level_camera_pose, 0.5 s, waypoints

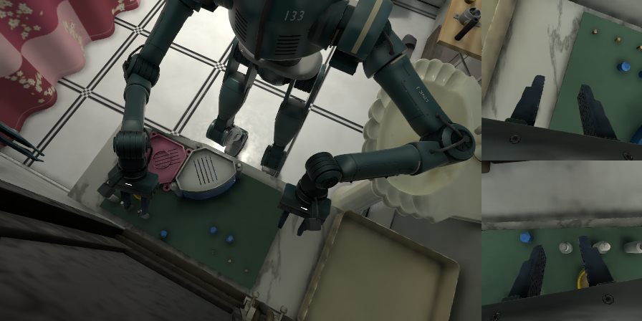R -253 775 152, -14 85 -50, -96 0 27, 40. L 155 744 97, -17 88 -44, -93 0 37, 40. Base. Camera 899, 3 94 35, 100 -3 0
R437694288486585450404500527040 L539686274483588456407500537040 B500500500

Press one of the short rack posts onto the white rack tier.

R436709287486586451404501528040
